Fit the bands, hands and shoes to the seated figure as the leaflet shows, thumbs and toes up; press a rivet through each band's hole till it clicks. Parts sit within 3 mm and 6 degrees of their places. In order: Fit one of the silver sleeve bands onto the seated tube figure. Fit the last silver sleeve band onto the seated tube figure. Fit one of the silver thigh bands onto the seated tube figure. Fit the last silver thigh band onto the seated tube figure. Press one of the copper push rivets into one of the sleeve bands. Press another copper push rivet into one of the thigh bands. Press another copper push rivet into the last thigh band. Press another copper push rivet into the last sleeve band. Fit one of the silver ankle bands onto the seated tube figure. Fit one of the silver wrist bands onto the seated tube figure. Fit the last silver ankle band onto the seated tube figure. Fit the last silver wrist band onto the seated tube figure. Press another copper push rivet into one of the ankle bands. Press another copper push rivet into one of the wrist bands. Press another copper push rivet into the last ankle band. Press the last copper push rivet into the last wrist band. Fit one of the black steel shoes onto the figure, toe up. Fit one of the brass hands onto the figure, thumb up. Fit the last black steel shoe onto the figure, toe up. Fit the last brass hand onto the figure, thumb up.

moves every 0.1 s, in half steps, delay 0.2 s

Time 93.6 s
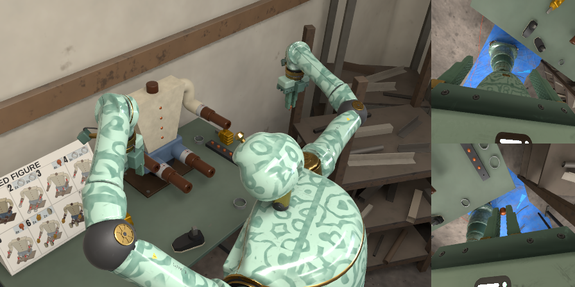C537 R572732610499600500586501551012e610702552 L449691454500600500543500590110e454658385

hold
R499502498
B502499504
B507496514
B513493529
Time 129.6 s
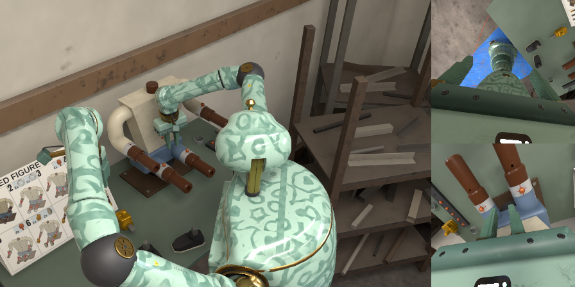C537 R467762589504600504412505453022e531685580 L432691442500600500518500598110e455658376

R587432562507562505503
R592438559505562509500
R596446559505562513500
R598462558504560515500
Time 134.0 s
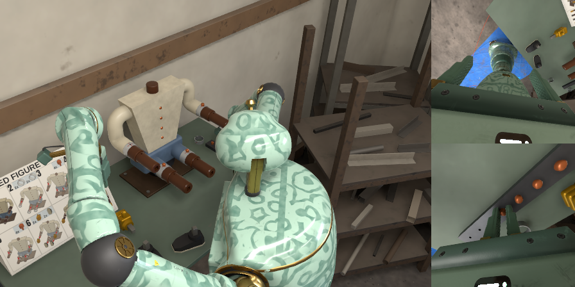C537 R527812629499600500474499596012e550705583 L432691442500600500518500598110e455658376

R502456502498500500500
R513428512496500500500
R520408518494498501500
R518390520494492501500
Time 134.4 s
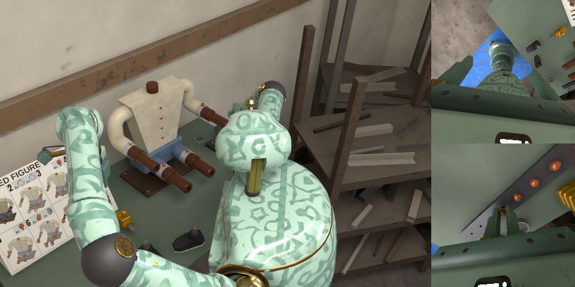C537 R527807629499600500474500596012e552702582 L432691442500600500518500598110e455658376

R510380515494488499500
R498376502494480495500
R485376490495472493500e516452480
R468380478495464489500e506454483
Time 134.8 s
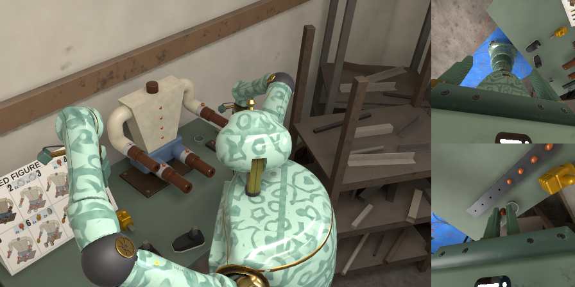C537 R531784633499600496468503595012e557692578 L432691442500600500518500598110e455658376

R453386472496458485500e491456487
R439398467498452484500
R430406462498450484500
R420416457500448484500
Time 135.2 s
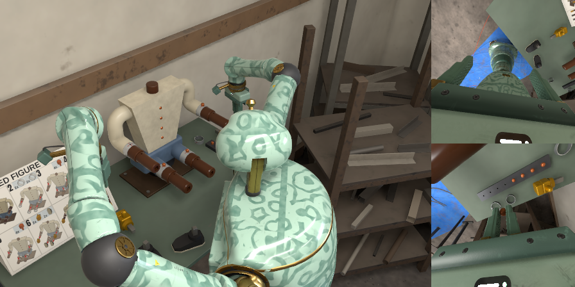C537 R525758629507600495446509584012e559681574 L432691442500600500518500598110e455658376

R411430451500448484500
R402446444497448488500
R396462438495448491500
R395474432495448493500
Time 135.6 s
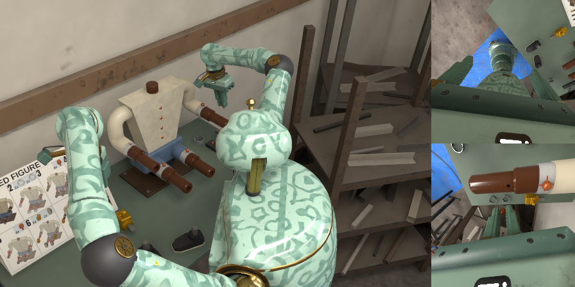C537 R508739620521598501420516558012e551673573 L432691442500600500518500598110e455658376

R395484430492450497500e441494503
R394490427490450501500
R392494425489448505500
R392496423489446507500
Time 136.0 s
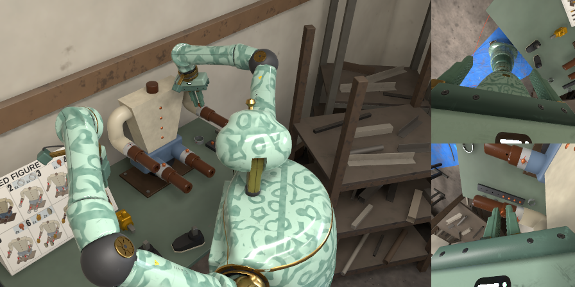C537 R486732607525597506406523524012e538670573 L432691442500600500518500598110e455658376

R392498421489446509500
R393502419487444511500
R395504419486442513500
R395506419484442516500
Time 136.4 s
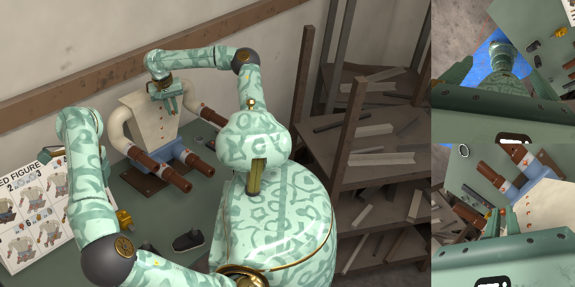C537 R464730591519598508403520485012e524668572 L432691442500600500518500598110e455658376

R399508420484442516500e443516491
R411514429486450517500
R428522443486460515500
R456530465491476509500
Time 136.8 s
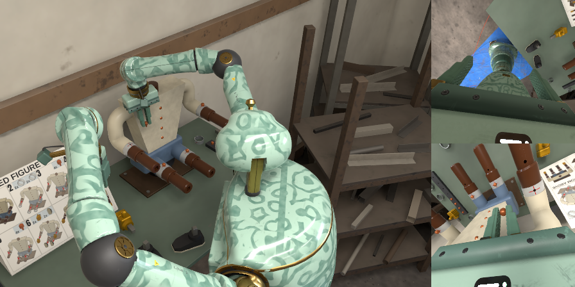C537 R442730574507600504417508444012e510669569 L432691442500600500518500598110e455658376

R478532483495490506500
R493522495
hold
hold
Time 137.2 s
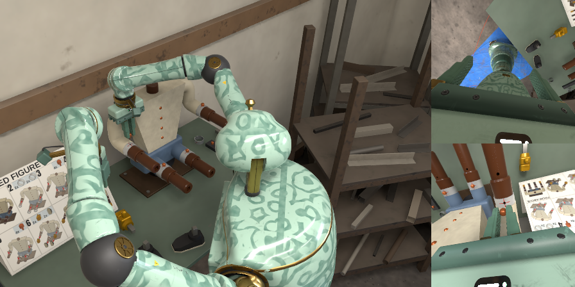C537 R431736566500600499430499429012e503673568 L432691442500600500518500598110e455658376

hold
R500502498500500502494
R502506498500500500494
R502510498500500500494
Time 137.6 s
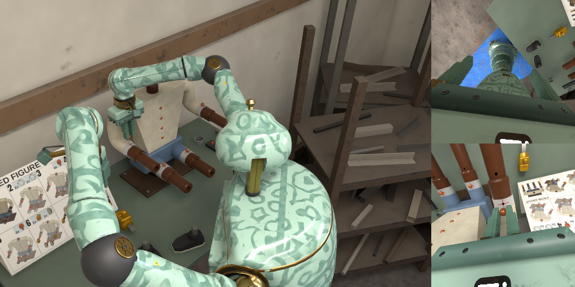C537 R431736566499600498430498429012e503673569 L432691442500600500518500598110e455658376

R502514498
R502514498
R502512498
R502512498
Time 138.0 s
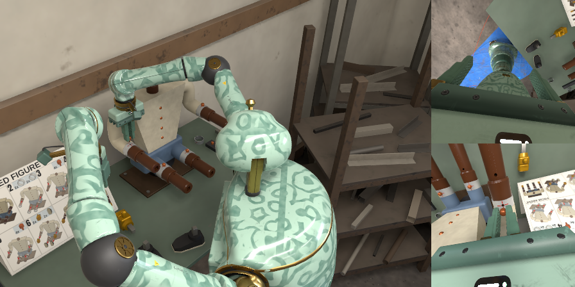C537 R431738565499600498430498429012e503674569 L432691442500600500518500598110e455658376

R500512500
R500512500
R502512500
R502514500
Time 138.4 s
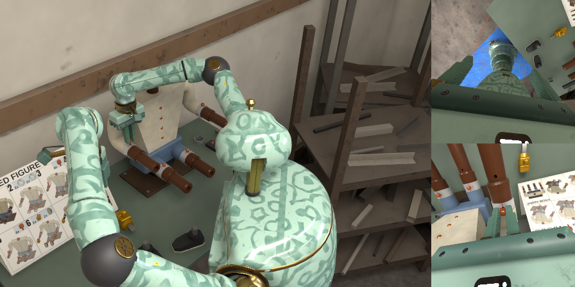C537 R431741565499600498430498429012e503675569 L432691442500600500518500598110e455658376

R502514500
R500512498
hold
hold
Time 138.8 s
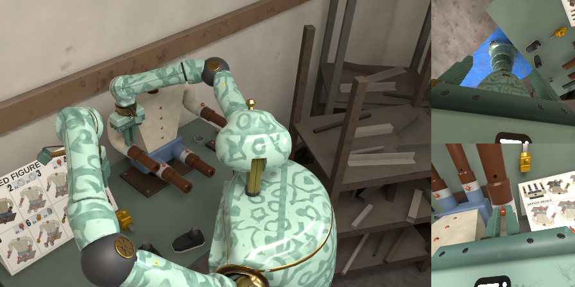C537 R431743565499600498430498429012e502676570 L432691442500600500518500598110e455658376

hold
R502506500
R502508500
R502512500
R500516500
R500520500
R500524500
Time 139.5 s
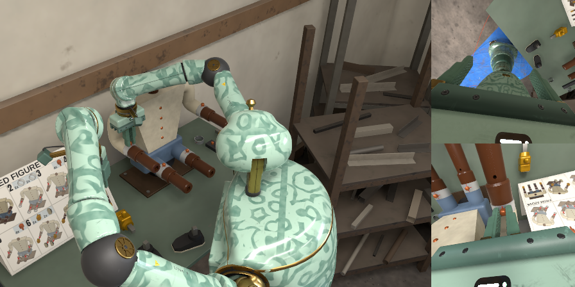C537 R431743565499600499430498429012e502676570 L432691442500600500518500598110e455658376

hold
hold
hold
R500508500
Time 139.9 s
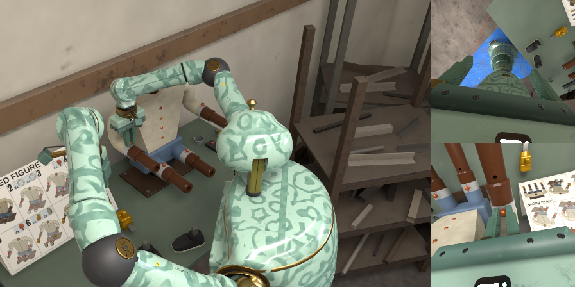C537 R431744565499600499430498429012e502676570 L432691442500600500518500598110e455658376

R500498500
R500496498
hold
hold
R500494498500500500510
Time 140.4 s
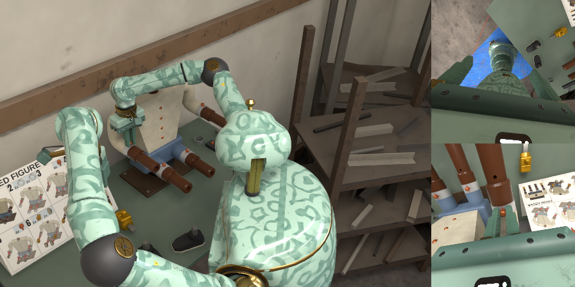C537 R431744565499600498430498429012e502676570 L432691442500600500518500598110e455658376

R500492500
R502488500
R502488500
R502474500
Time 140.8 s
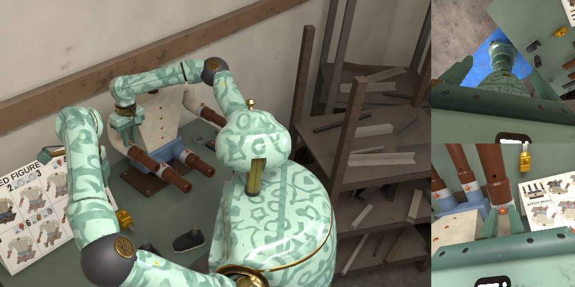C537 R431743565499600498430498429022e502675570 L432691442500600500518500598110e455658376

R502462500
R502472498
hold
R500502500
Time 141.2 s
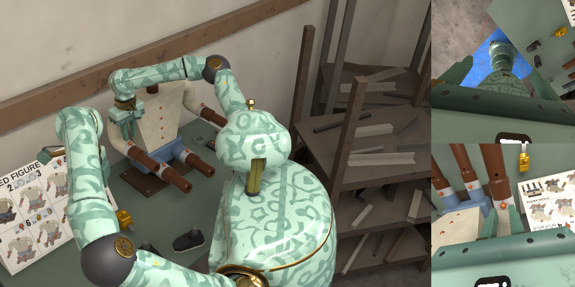C537 R431736565499600498430498429022e503673569 L432691442500600500518500598110e455658376

hold
R504500500
R523498497
R543496493
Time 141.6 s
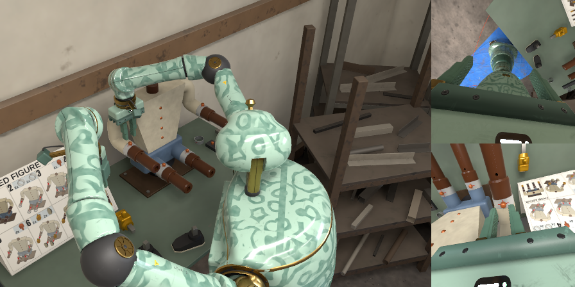C537 R431736565499600498430498429022e503673568 L432691442500600500518500598110e455658376

R566494489e562504525
R580496487e573510529
R572500488e566512524
R553500490e547510515
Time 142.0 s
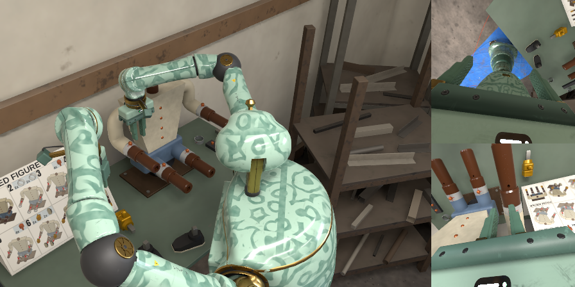C537 R441735564499600498430498429022e511673572 L432691442500600500518500598110e455658376

R529500493
hold
hold
hold
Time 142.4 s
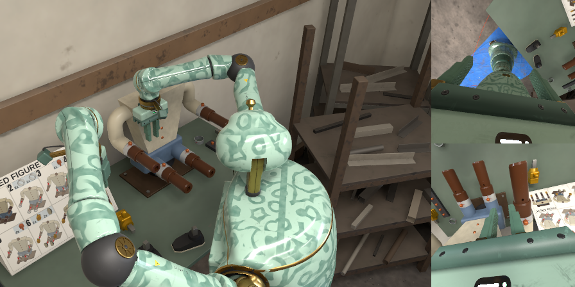C537 R451734562499600498430498429022e522675575 L432691442500600500518500598110e455658376

hold
B500500494
B500500484
B500500473
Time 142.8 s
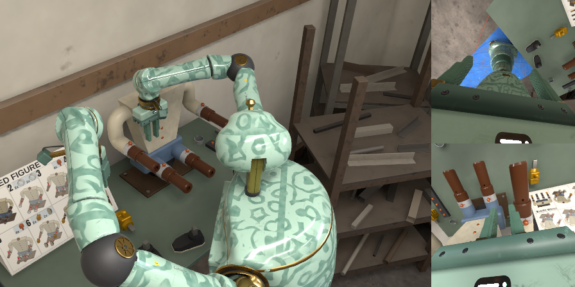C537 R451734562499600498430498429022e522675575 L432691442500600500518500598110e455658376

B500500462
B500500451
B500500442
B500500435
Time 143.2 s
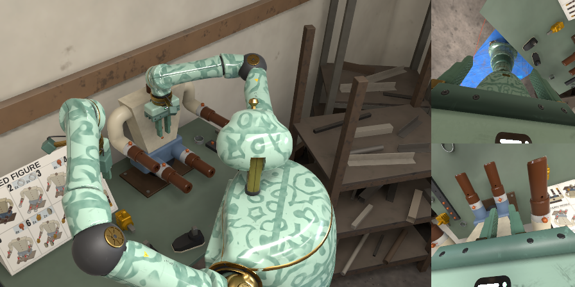C537 R462734569499600498423498436022e532675576 L432691451500600500527500596110e450658383

B500499429
B500499424
B500500421
B500500420
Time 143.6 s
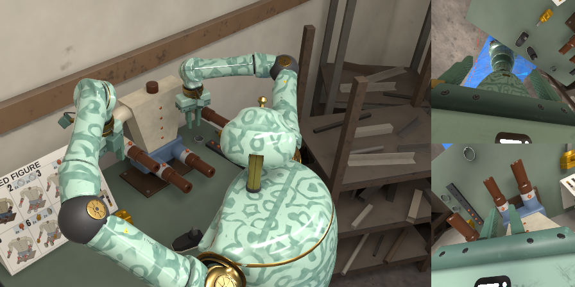C537 R488734581499600498412498452022e557675574 L435691472500600500545500589110e440658400

B499500421
B499500424
R502502499 B500500429
B500500435
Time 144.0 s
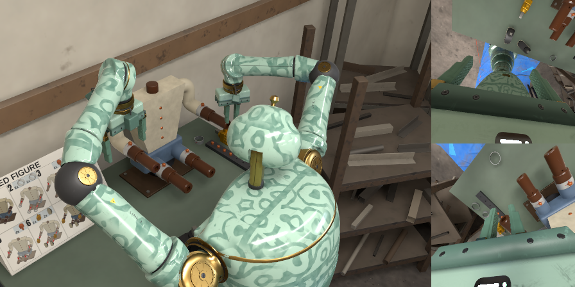C537 R522734588499600499403498474022e587675565 L445691494500600499565500576110e432658423

B500500442
B500500451
B500499461
B500499472
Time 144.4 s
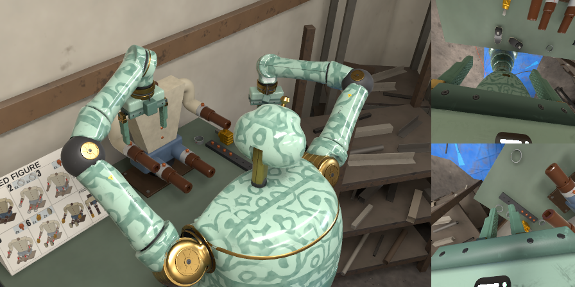C537 R549734588498600499400498493022e609675553 L456691510500600499578500562110e430658444

B500500484
hold
hold
hold
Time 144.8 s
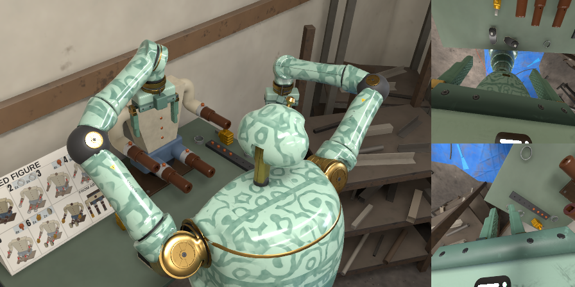C537 R560734587498600499400498500022e619675546 L461691516500600499582501557110e430658453

hold
hold
E512502
E537507
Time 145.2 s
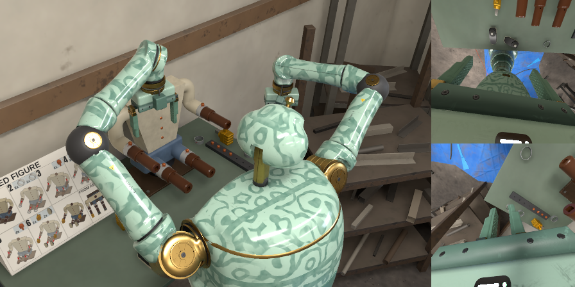C537 R559734587498600499400498500022e619675546 L461691516500600499582500557110e430658453

E570513
E603519
E627524
E641527
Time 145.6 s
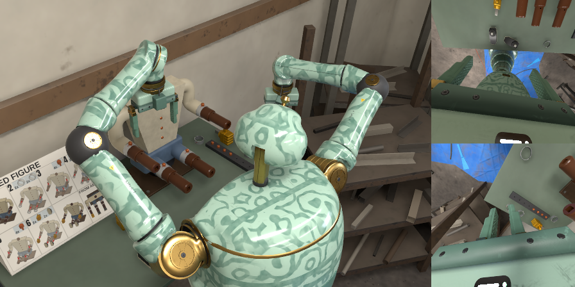C537 R559734587498600499400498500022e619675546 L461691516500600499582500557110e430658453

E641527
E629525
E604520
E569513
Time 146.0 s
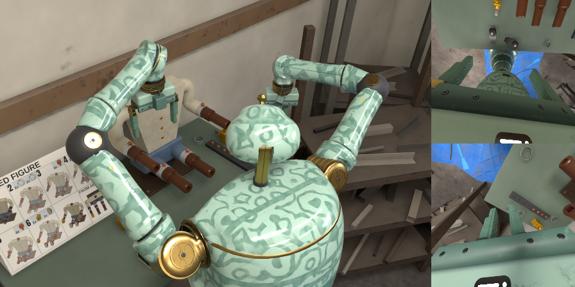C537 R559734587498600499400498500022e619675546 L461691516500600499582500557110e430658453

hold
hold
hold
hold
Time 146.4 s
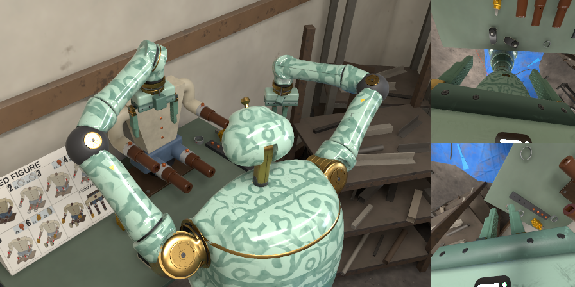C537 R559734587498600499400498500022e619675546 L461691516500600499582500557110e430658453

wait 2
R501504498
R507514490504496506500
R513526479505490513503
R524544473509482521500
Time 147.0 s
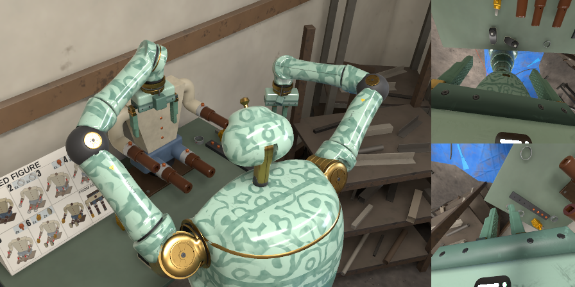C537 R559735587498600499400498499022e619675546 L460691516500600499582500557110e430658453

R528562470510474528515
R511584470510464533500
R486598470512458533514e530720471
R461604468514454528500e499692467
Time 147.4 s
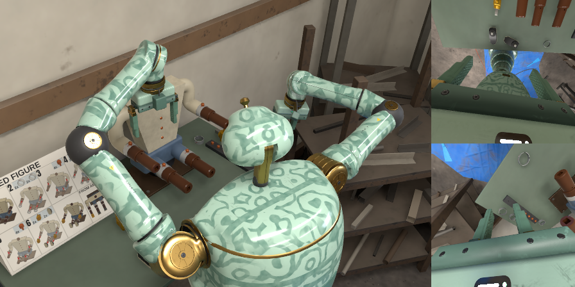C537 R564745581480598505403481483038e634695542 L461691516500600500582500557110e430658453

R446602464517454522511e482646466
R439592465512456512500e473598482
R442584467509460499503e464564502
R443576471505464489500e452540527
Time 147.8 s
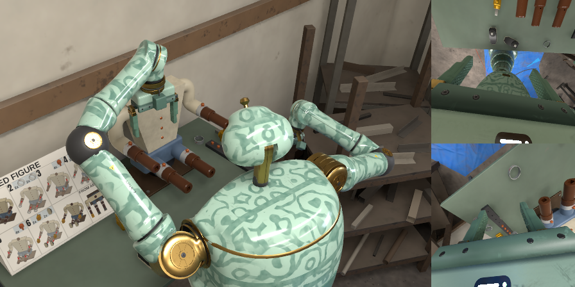C537 R555766574460591505420467450063e636737535 L460691516500600499582500557110e430658453

R439574474502466479500e434536544
R434574476504466469500e408538552
R431572479506464461500e386540554
R438568482508468460500
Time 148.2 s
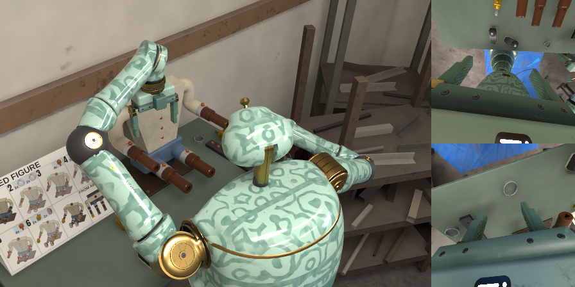C537 R541783568469595498434477429066e625749539 L461691516500600499582500557110e430658453

R450566485508476465500
R472558490505488478500
R489544495502496490500
R499526497
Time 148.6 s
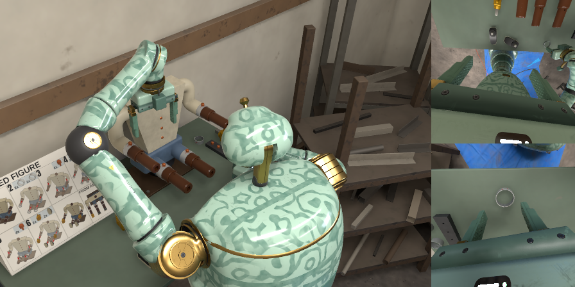C537 R528797564496600498447497415066e602757548 L460691516500600499582500557110e430658453

hold
hold
hold
hold
hold
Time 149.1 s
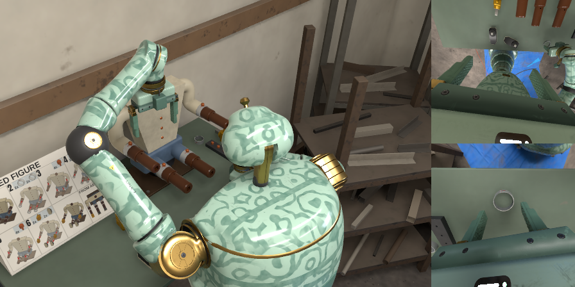C537 R528801564499600499448498415066e598759547 L460691516500600499582500557110e430658453

R503502499
hold
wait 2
R501518498
R499536497e497522481
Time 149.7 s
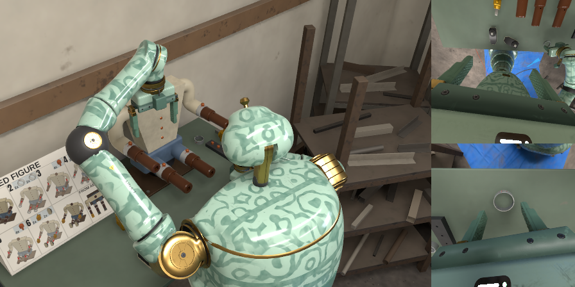C537 R528801564499600499448498415066e599759547 L461691516500600499582500557110e430658453

R499544497e495526476
R499542497e498522480
R501540498
R501536498
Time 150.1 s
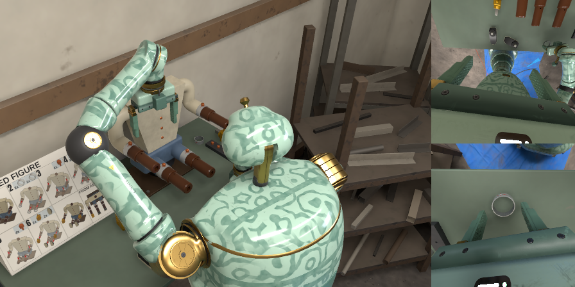C537 R528808564499600499448498415066e598763544 L461691516500600499582500557110e430658453

R500520500
R500508500
hold
R501502498500500500479
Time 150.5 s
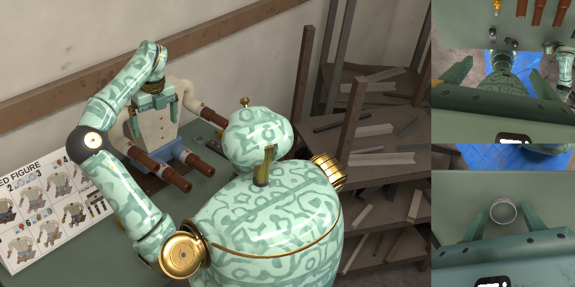C537 R528814564499600499447498415066e597766541 L461691516500600499582500557110e430658453

hold
hold
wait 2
R500502500502500501496
hold
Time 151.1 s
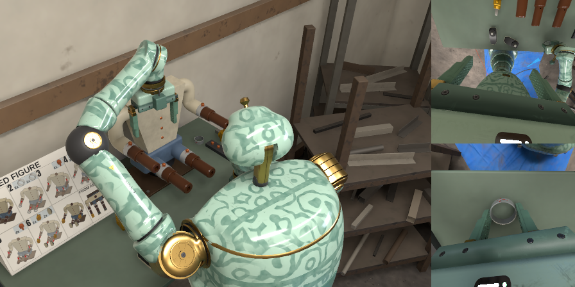C537 R528814564499600499447498415048e597766541 L461691516500600499582500557110e430658453

hold
R500482500
R500462500500498500500
R495462502506488500500
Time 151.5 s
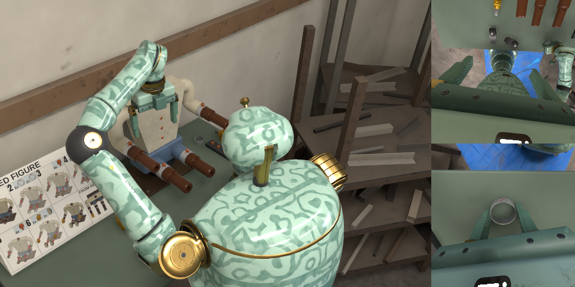C537 R528814564498600500447499415047e598766541 L461691516500600499582500557110e430658453

R490474504514476502500
R484484506523464501500
R483490508528456501500e498512490
R481492505531450498500
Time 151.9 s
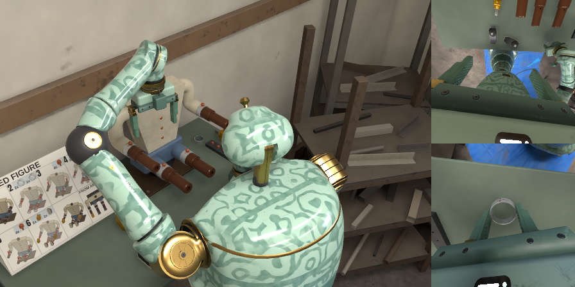C537 R527806565497600507458505409047e598763544 L461691516500600499582500557110e430658453

R479492504534450497500
R478494506535450495500
R477496503533450494500
R475494502533452494500
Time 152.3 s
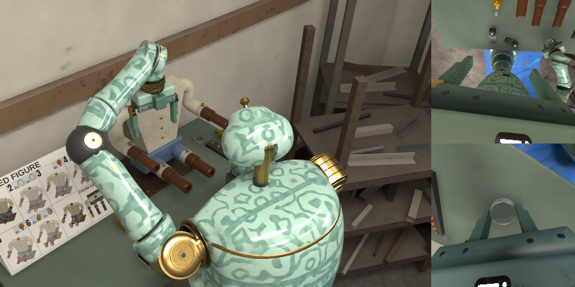C537 R522804566492595529493528404047e597766542 L461691516500600499582500557110e430658453

R473492502534452492500
R474492500536452491500
R473492497537454490500
R471490496538456488500
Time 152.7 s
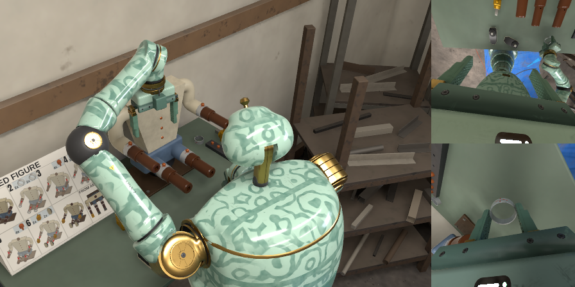C537 R517802567483586548529550419047e598766541 L461691516500600499582500557110e430658453

R469490496538456488500
R470490494540456487500
R471488492540458487500
R470488489541460485500
